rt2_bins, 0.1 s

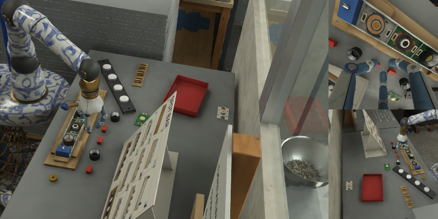R 398 -287 70, 1 -1 -100, 6 100 -1, 29, tips 0 -22 147, 19 11 147, -19 11 147. Base. Camera 653 -1353 1110, 0 76 -65, 99 8 10

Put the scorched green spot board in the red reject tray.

0 117 135 129 128 128 128 203 128 128 128 128 128 128 128 128 128 128 128 128
